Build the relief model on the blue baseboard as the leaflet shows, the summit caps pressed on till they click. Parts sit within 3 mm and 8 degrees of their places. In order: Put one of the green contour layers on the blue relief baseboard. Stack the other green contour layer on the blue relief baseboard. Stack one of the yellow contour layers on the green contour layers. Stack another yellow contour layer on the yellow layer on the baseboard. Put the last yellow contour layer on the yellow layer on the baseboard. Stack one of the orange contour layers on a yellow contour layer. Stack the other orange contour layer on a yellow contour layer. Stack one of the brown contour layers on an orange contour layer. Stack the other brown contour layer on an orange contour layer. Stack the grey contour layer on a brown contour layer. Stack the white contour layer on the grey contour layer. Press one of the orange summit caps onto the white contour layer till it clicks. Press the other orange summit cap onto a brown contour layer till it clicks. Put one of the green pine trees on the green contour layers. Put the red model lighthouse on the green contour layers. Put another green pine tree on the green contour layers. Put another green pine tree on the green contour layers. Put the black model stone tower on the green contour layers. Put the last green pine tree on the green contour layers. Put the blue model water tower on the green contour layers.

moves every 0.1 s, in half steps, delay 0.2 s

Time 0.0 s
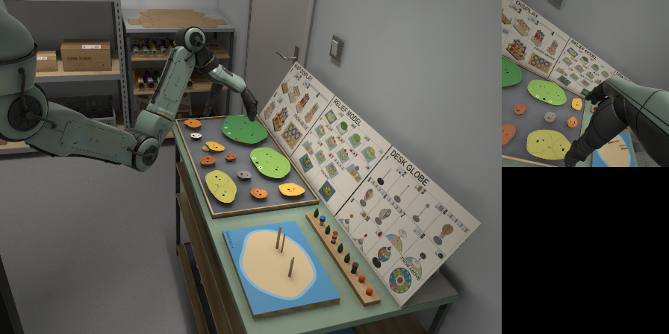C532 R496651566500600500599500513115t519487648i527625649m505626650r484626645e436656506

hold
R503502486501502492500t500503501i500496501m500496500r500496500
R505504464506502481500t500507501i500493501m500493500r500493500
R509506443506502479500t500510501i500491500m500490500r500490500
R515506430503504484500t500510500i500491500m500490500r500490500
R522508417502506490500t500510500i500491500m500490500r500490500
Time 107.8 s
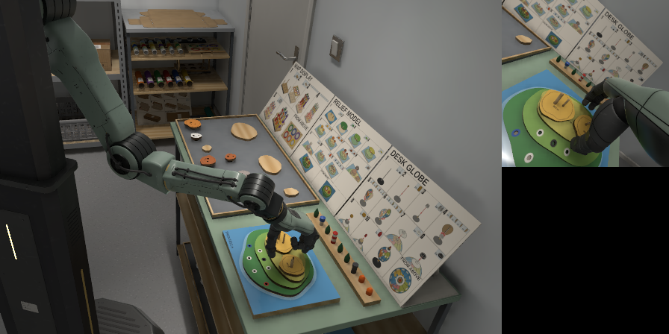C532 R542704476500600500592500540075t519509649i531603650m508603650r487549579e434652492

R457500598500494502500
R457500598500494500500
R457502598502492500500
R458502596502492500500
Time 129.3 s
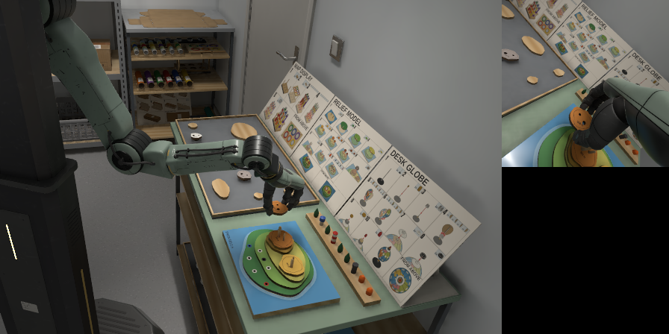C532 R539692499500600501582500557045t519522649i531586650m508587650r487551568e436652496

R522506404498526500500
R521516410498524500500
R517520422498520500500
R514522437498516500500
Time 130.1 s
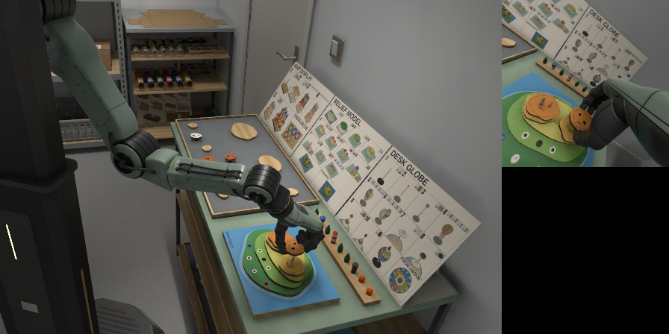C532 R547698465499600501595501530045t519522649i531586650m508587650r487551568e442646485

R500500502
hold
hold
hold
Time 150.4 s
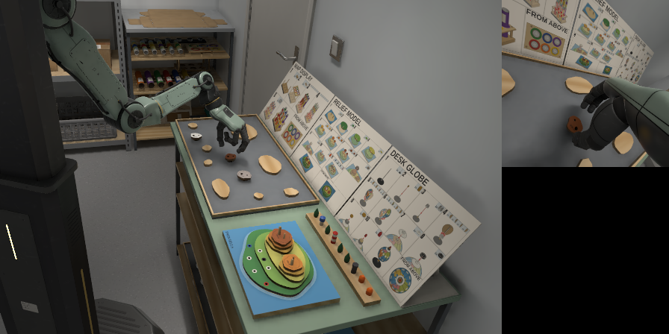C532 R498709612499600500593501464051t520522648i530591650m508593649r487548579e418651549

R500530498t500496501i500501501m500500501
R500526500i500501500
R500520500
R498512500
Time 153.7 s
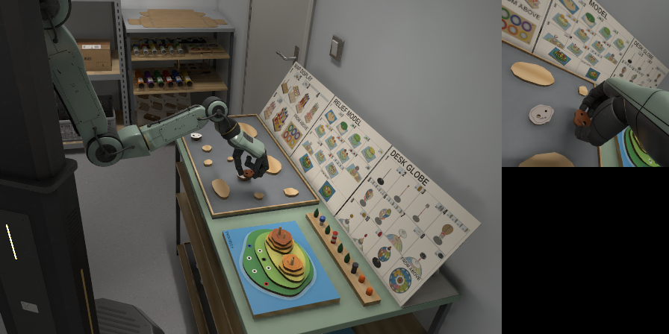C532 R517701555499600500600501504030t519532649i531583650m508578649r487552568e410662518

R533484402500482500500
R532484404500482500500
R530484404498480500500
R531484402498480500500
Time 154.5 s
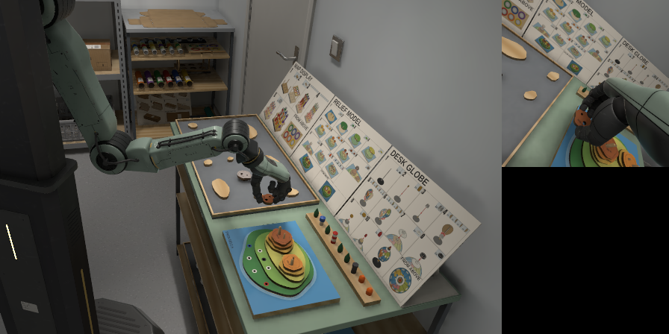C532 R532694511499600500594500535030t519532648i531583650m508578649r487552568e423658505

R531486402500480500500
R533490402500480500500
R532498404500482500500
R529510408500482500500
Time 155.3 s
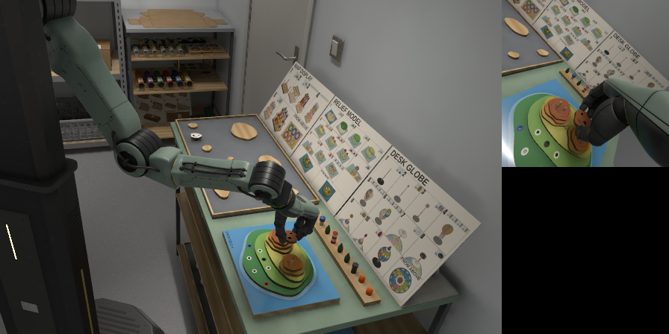C532 R545695471499600500580501560029t519532648i531583650m508577649r487552568e446643483

R505524485
R501510496
hold
hold
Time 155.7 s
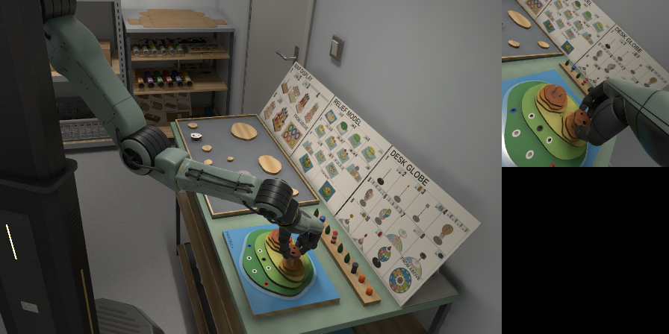C532 R547699466499600500579501561029t520532649i532583650m508577649r487552568e448640480

hold
hold
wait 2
R501500496502504500500
R501502492504510501500
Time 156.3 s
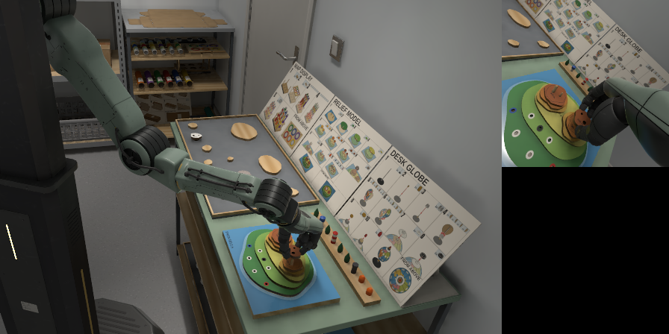C532 R547699466499600499579501561029t520532649i532584650m508577649r487552568e448640480

R501502492502508500500
R501504496500506500500
R500506498
R500508500
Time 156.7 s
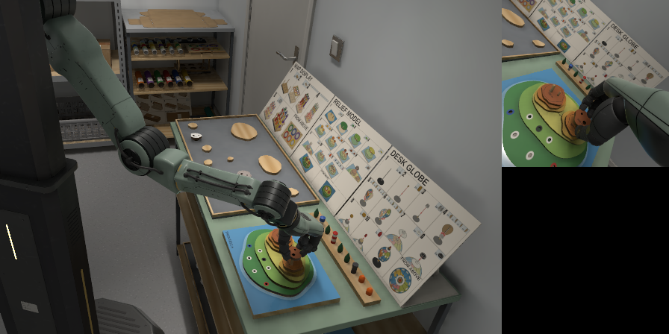C532 R547700465499600501583500556029t520532649i532584650m508577649r487552568e448640480

R500510500
R500512500
R500512502i497487497
R500510502
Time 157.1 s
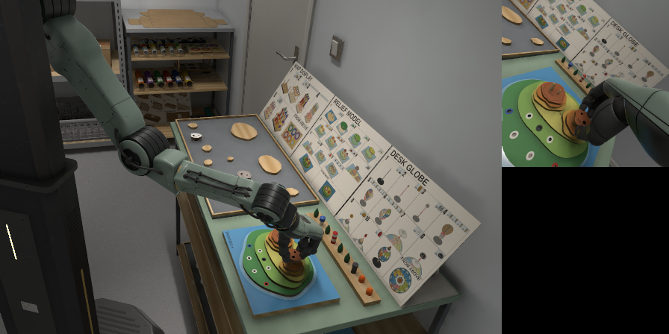C532 R547702465499600501583500556029t520532649i532584650m508577649r487552568e448640480

R498510500
R498508500
R500504500
hold
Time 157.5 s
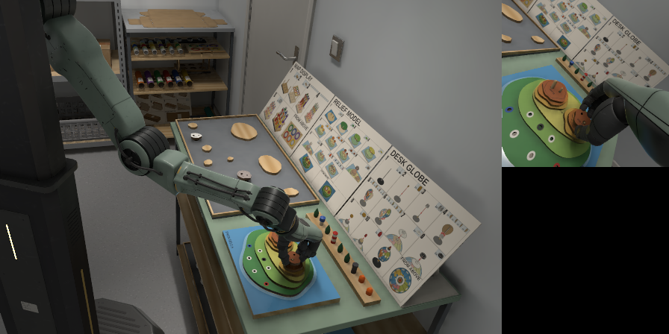C532 R547705465499600501583500556030t521532649i531584650m508578649r487552568e448640480

hold
Rt501513497i499490498m500498500
Rt500504499i500497499m500499500
Rt500499500i500501500m500499500
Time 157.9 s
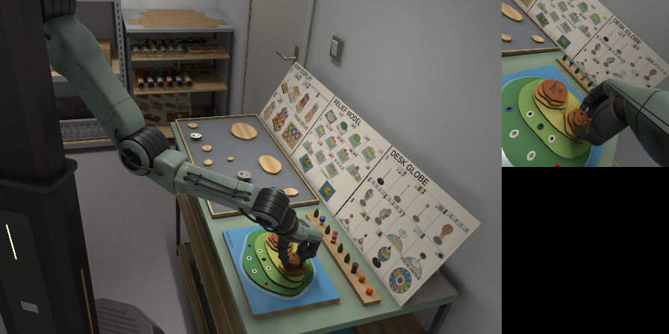C532 R547705465499600501583500556030t521532649i531584650m508579649r487552568e448640480

Rm500500499
Ri499501500m500501499
Rt500499500i500501500
Rt500498500i500503500m500503500
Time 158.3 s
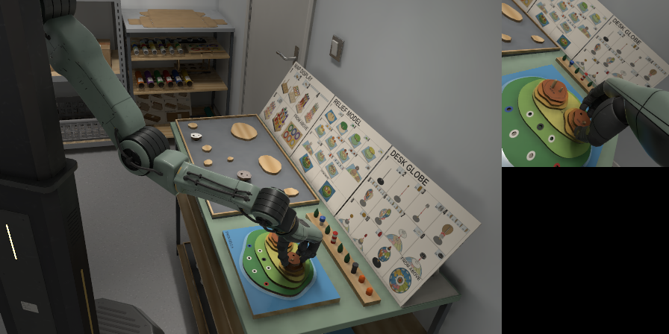C532 R547705465499600501583500556034t521530649i531585650m508580649r487552568e448640480

Rt500493500i500506500m500509501r500498503
Rt500490500i500508500m500512501r500497507
R500500500t499491500i500507500m500510501r500497508
Ri500503500r500499507
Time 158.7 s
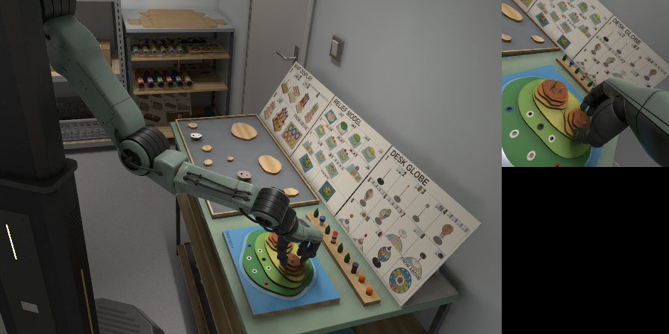C532 R547705465499600501583500556048t520524649i531592650m508589650r487550571e448640480

Rr500500505
Ri500499500r500500503
hold
hold
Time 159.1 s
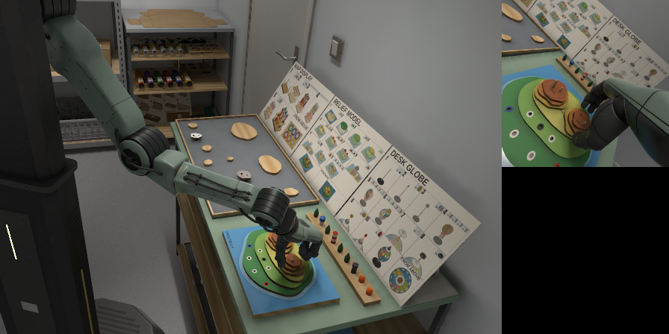C532 R547705465499600501583500556057t520518649i531594650m508594650r487549579e448640480

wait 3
R500496502
R496482511
R491468525500498500500
R485472548
R479484569500496500500
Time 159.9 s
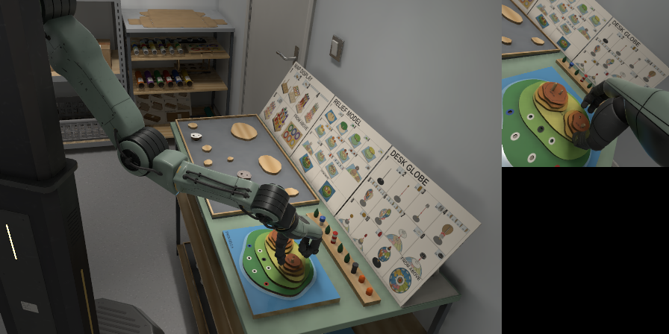C532 R546701467499600501583500556057t520518649i531594650m508594650r487549579e446642482

R473492589
R471498598500496500500
R471504602502494500500
R470506604
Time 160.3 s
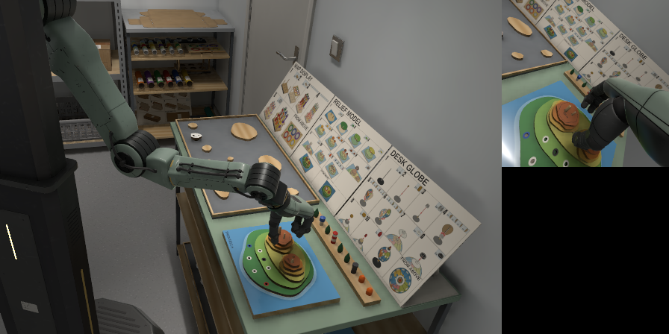C532 R541698486500600500581500558057t520518649i531594650m508594650r487549579e438650492

R470506604500496502500
R468506604500494500500
R469508602502494500500
R471508602502496500500
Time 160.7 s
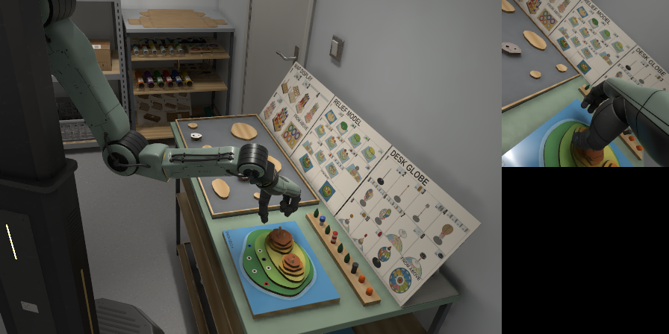C532 R534699509500600500579500561057t520518649i531594650m508594650r487549579e429655501

R471506602500496500500
R471506602500494500500
R471506602
R470506604502496500500
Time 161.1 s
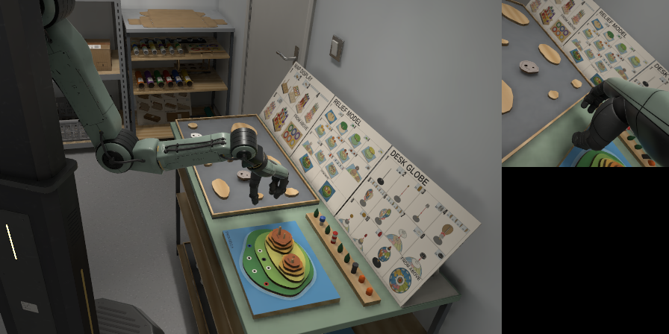C532 R527701532500600499577501564057t520518649i531594650m508594650r487549579e423659509

R468506604502494500500
R469504602
R471506600502496500500
R471506598502494500500
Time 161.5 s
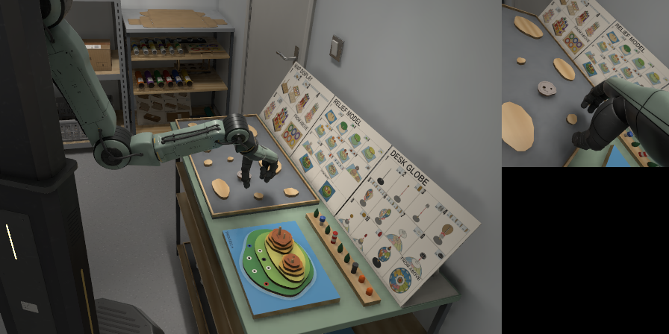C532 R520702555499600500575501566057t520518649i531594650m508594650r487549579e418660515

R475504589
R477504577500496500500
R480504563
R485502548502498498500
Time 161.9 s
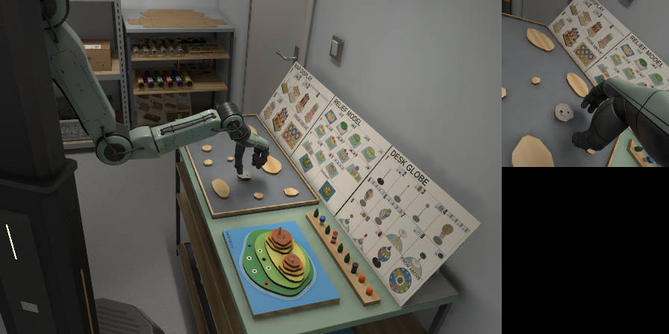C532 R514704575499600499573501569057t520518649i531594650m508594650r487549579e417660520

R491500527
hold
hold
hold
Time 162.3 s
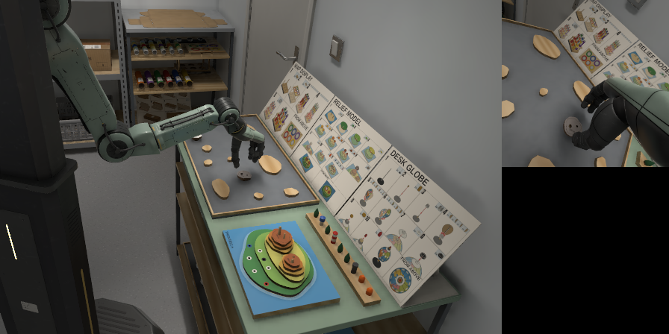C532 R512704582500600500572500569057t520518649i531594650m508594650r487549579e417660522

hold
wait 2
R500514500
R500530500
R500536500
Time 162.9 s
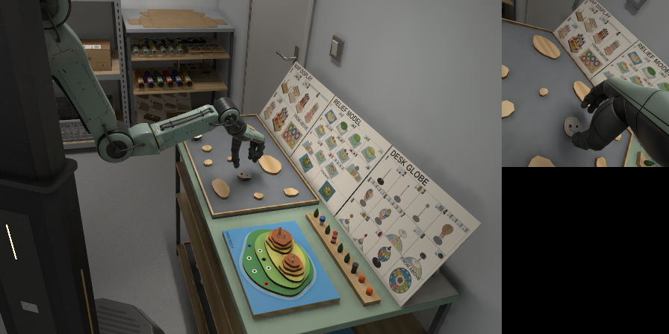C532 R512704582500600500572500569057t520518649i531594650m508594650r487549579e417660522

R500536500
R500534500500500500500
R498532500
R500526500
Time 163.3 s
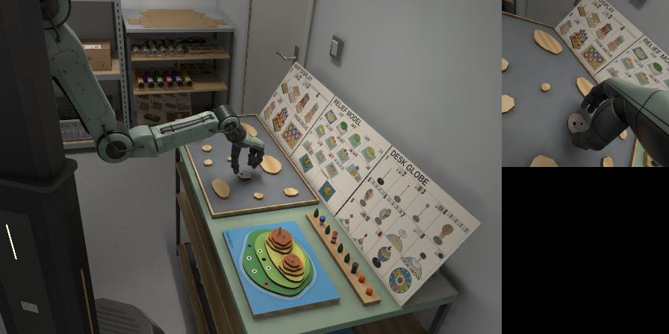C532 R512712582499600500572500569057t520518649i531594650m508594650r487549579e416660522

R500520500
R500510500
hold
hold
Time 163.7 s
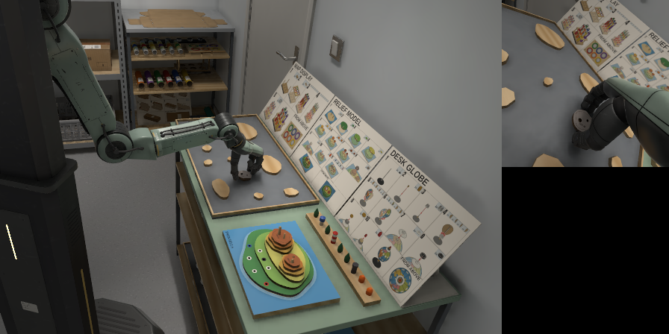C532 R512718582499600500572500569057t520518649i531594650m508594650r487549579e416660522

hold
Rt500504500i500496500m500496500
Rt500505500i500494500m500495500
Rt500505500i500494500m500495500
Rt500505500i500494500m500495500
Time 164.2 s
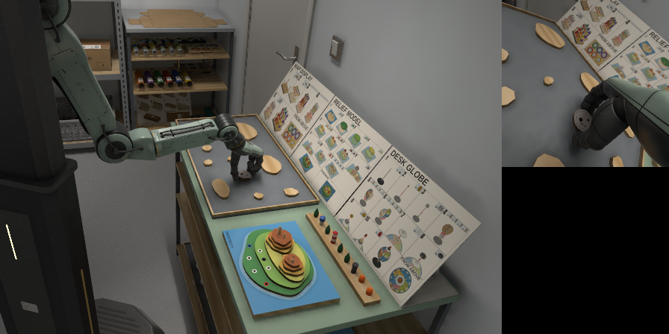C532 R512718582500600500572500569050t520521649i531591650m508590650r487549579e416660522

Rt500504500i500494500m500495500
Rt500499500i500499500m500495500
Rt500503499i500497499m500499499
Rt501511498i499495499m500497499r500500498
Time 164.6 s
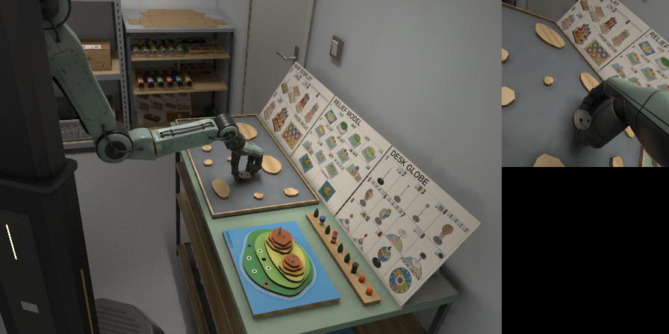C532 R512718582500600500572500569043t520523649i531586650m508585650r487549579e416660522

Rt501518497i499492499m500494498r500500496
Rt501519496i499491498m500492497
R500490498t501519496i499489497m500491497r500500497
R501472496r500500497
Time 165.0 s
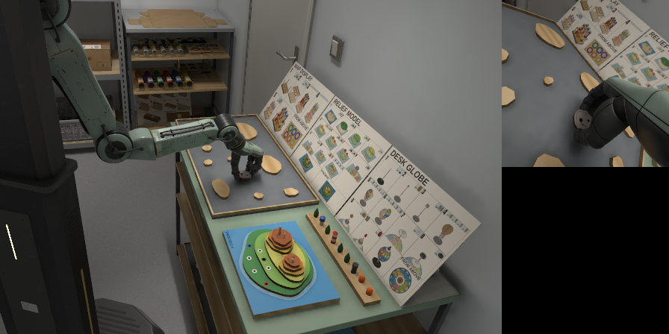C532 R512718582500600500572500569041t520526649i531585650m508585650r487549576e416660522

R505462483500502500500i499490498r500500497
R511462461500506500500r500501497
R517468440500510500500r500501497
R525474419500514502500
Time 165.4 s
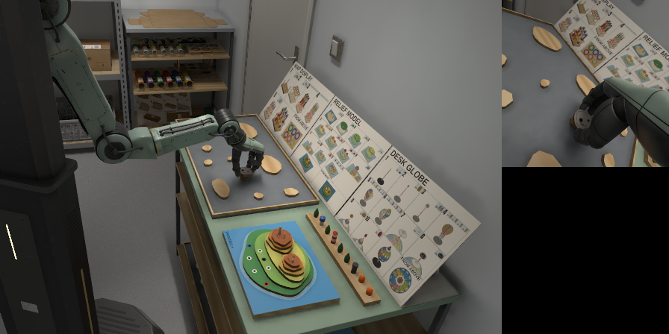C532 R513710578500600500574500568040t520526649i531585650m508585649r487549572e415660520

R528478407500516502500r500501497
R528478404498518500500
R529478402498518500500
R531478400500516500500r500501499
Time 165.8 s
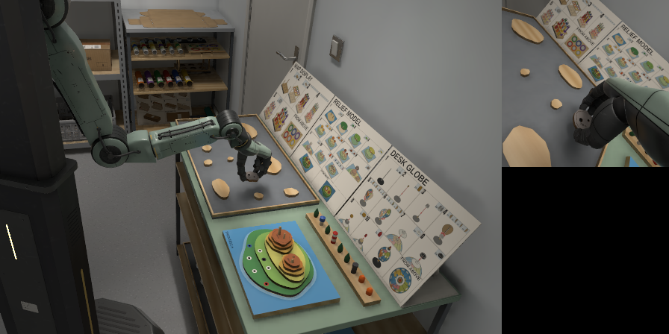C532 R519705558500600500581500558040t520526649i531585650m508585649r487550569e415661516

R531478400498516502500
R531476402498518502500
R531476402498518500500
R529478400498516500500
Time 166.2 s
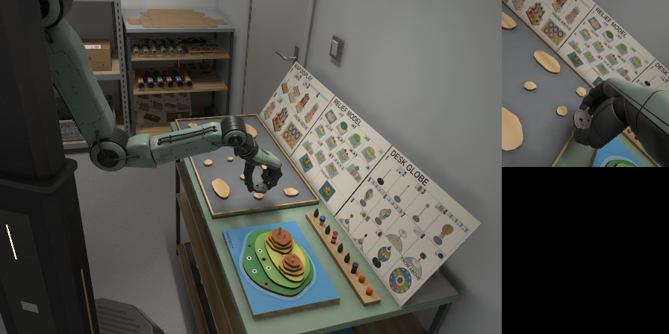C532 R526700536499600501588500547040t520526649i531585650m508585649r487551568e418660511

R529478402498516500500
R531478402498518500500
R528478404498518500500
R528478406500516500500
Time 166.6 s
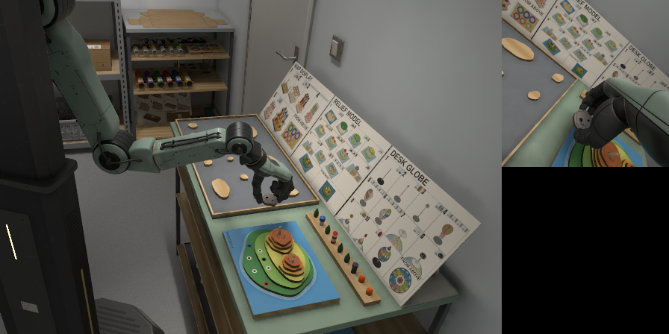C532 R533695513500600501594500535040t520526649i531585650m508585649r487551568e424658505

R526482413500514500500
R523488423498514500500
R517502442498510500500
R510518467498504500500
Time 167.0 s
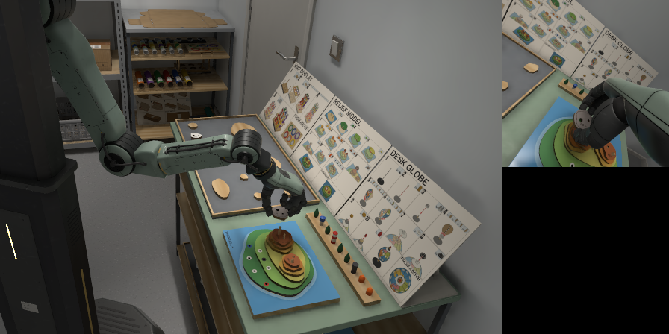C532 R539691494499600501597500524040t520526649i531585650m508585649r487551568e430655499

R505524485
hold
hold
hold
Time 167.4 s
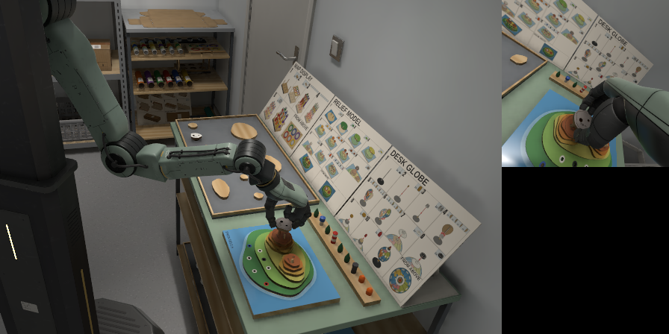C532 R541695489499600501597501522040t520526649i531585650m508585649r487551568e431654498

hold
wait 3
R498504500
R496506501502500500500
R498508502
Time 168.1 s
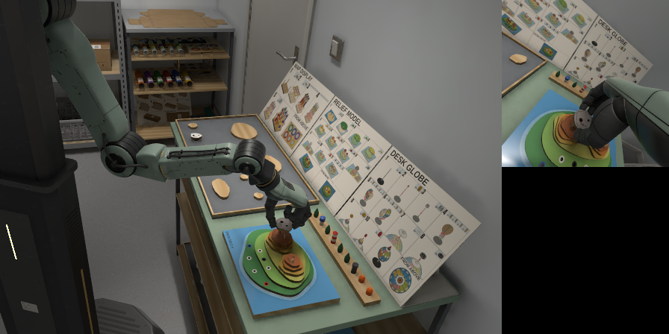C532 R541695489500600500597500522040t520526649i531585650m508585649r487551568e431655498

R498512500t503519496i498489498
R500514500
R500514500
R500514500
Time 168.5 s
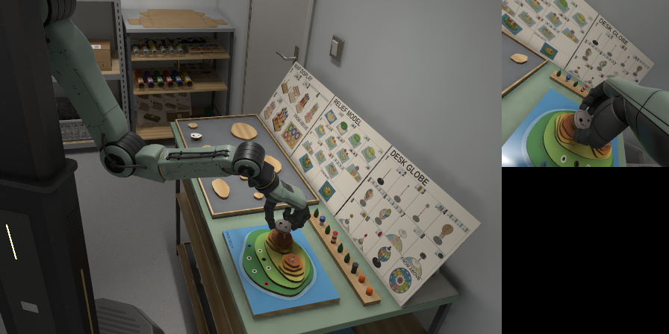C532 R540697489499600501597501522040t520526649i531585650m508585649r487551568e430655498

R498518500
R500516500
R500514500
R500512500
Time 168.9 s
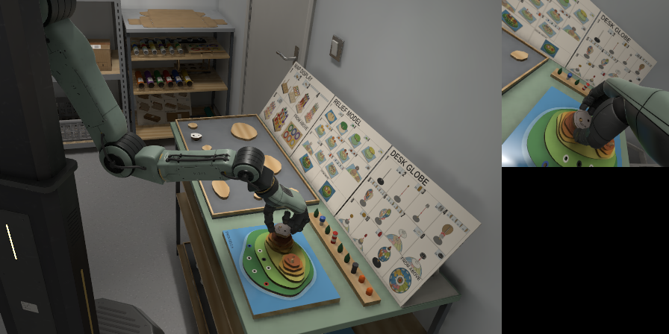C532 R540701489499600501597501522040t521526649i531585650m508585649r487551568e430655498

R498510500t500519496m500492498
hold
R500500500
hold
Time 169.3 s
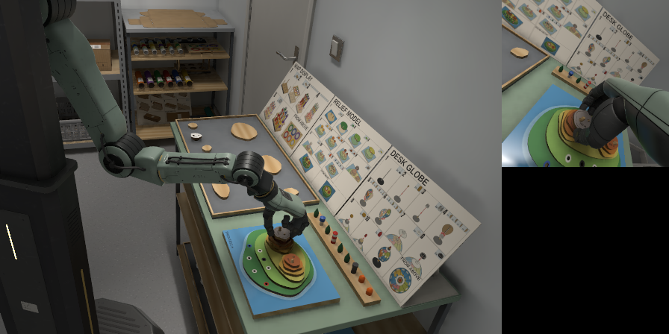C532 R540703489499600501597500522040t520526649i531585650m508585649r487551568e429655498

hold
Rt501509499i499495499m500496499
Rt500501500i500501500m500500501
Rt500499500m500501500
Ri500501500
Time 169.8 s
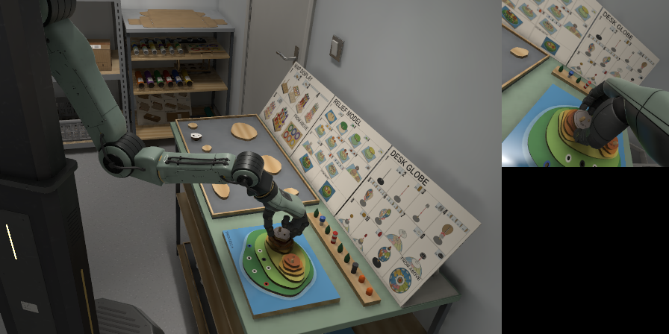C532 R540703489499600501597500522041t520525649i531585650m508585650r487551568e429655498

Rm500501500
Rt500499500i500501500m500502500
Rt500497500i500504500m500504500
Rm500504500
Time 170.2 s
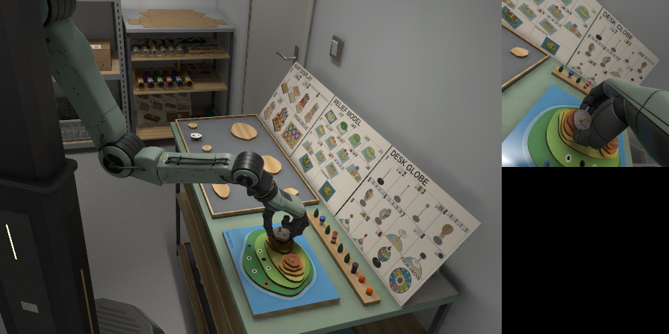C532 R540703489499600501597500522044t520523649i531587650m508586650r487551568e429655498

Ri500502500m500503500
Rt500501500m500502500
Rt500501500i500501500m500501500r500499504
R500500500m500499500r500499506
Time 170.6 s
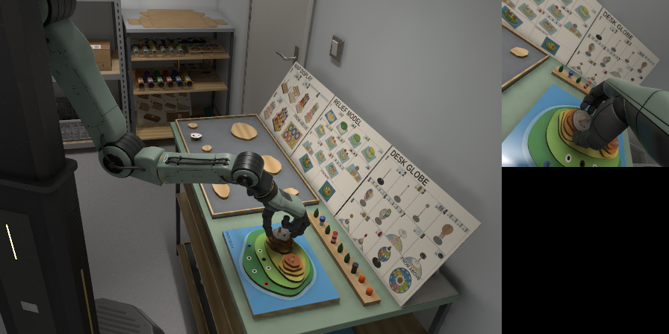C532 R540703489499600501597500522051t520521649i531590650m508591650r487551568e429655498

Ri500500499r500499506
Rr500499506
R497488504r500499505
R494470509500498500500r500499504
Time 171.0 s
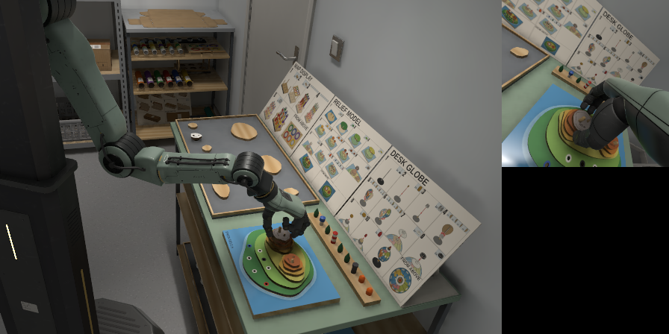C532 R540703489499600501597500522049t520522649i531590650m508590650r487550575e429655498

R487468528500494502500
R476482552500488502500
R464498573500484500500r500500501
R457504586500482500500
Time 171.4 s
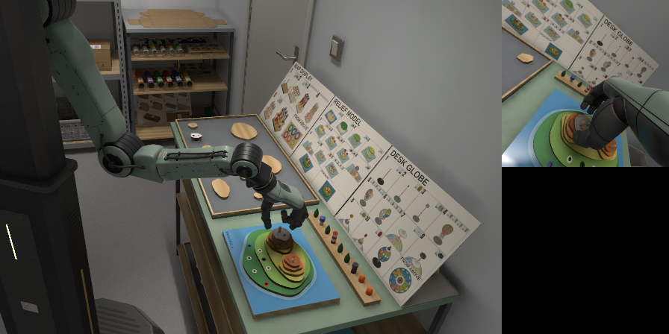C532 R537698495499600501596501527049t520522649i531590649m508590650r487549579e427656500

R454504591500480500500
R454504593502478500500
R454504595502478500500
R454504593502478500500
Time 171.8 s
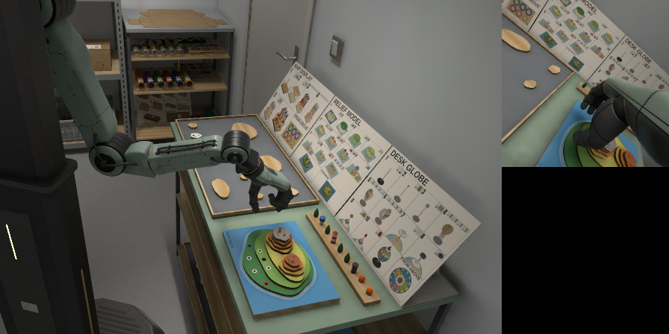C532 R527698515500600500591500541049t520522649i531590649m508590650r487549580e418660506

R454504593502478502500
R454504595502478502500
R454504593502478500500
R454504593502478500500
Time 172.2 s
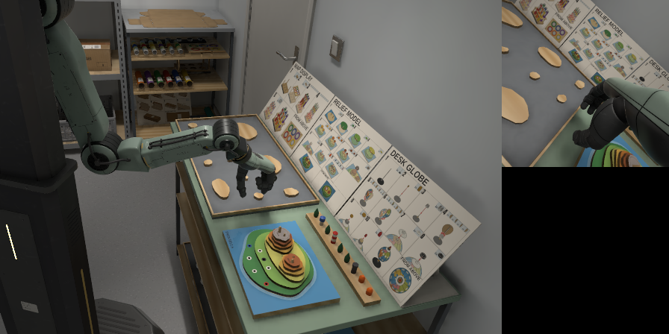C532 R516699536499600500583501556049t520522649i531590649m508590650r487549580e411662510

R452504593502478500500
R454504593502480500500
R454504595502480500500
R454504595502478500500
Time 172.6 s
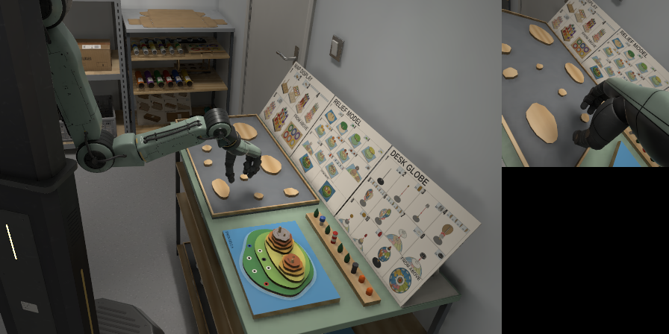C532 R506700557499600500572501569049t520522649i531590649m508590650r487549580e407663513

R454504593502478500500
R454504593502478500500
R454502593502478500500
R454502593502478500500
